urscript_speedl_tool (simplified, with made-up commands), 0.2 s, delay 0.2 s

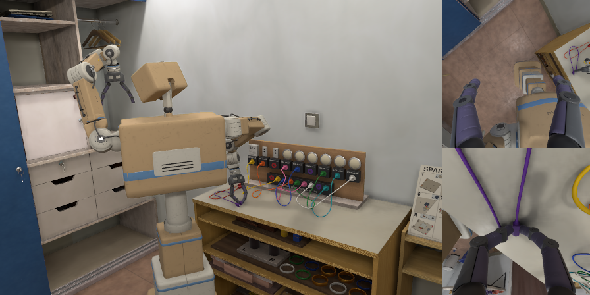R 69 725 1762, 13 94 -31, 93 0 37, 6, tips 0 -12 145, 0 11 146. L -518 153 1709, -4 99 15, 95 -1 30, 126, tips 0 75 146, 0 -74 147. Base. Camera 741, -1 23 97, 100 5 0

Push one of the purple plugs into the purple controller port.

right: speedl(in_tool([-0.015, 0.003, -0.038, 0.05, 0.01, 0.08]), a=5)
right: rq_move(255)
right: set_thumb([0.000, 0.005, -0.004])
right: set_index([0.000, -0.007, -0.010])
left: speedl(in_tool([0.000, 0.000, 0.000, 0.00, 0.00, 0.00]), a=5)
left: rq_move(0)
left: set_thumb([0.000, 0.000, 0.000])
left: set_index([0.000, 0.000, 0.000])
set_base([0.000, 0.000, 0.00])
